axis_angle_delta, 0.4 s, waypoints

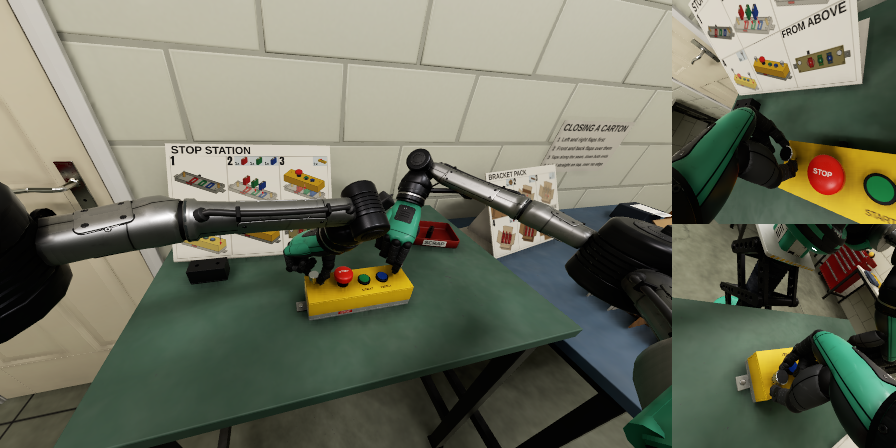R 452 -316 960, 0 1 -100, -66 75 0, 11, tips 16 28 124, 15 65 126, 7 43 74, -10 40 66, -21 40 59. L 476 -128 961, 0 0 -100, -86 -50 0, 10, tips 15 -29 124, 15 -65 126, 7 -43 74, -10 -40 66, -21 -40 59. Base. Camera 153 -33 1297, 78 -33 -53, -36 -93 5

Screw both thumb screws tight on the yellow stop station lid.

right position: -0.1 0.0 0.0; rotation: 0.00 0.00 -1.00 13.0; gripper: 0.0; thumb: 0.2 2.2 -0.8; index: 0.3 -2.2 -0.8; middle: 0.0 0.0 -0.2; ring: 0.0 0.0 -0.3; little: 0.0 0.0 -0.3
left position: 0.0 0.0 0.0; rotation: 0.00 0.00 -1.00 13.1; gripper: 0.0; thumb: 0.2 -2.3 -0.9; index: 0.4 2.4 -1.0; middle: 0.0 0.0 -0.3; ring: 0.0 0.0 -0.3; little: 0.0 0.0 -0.2
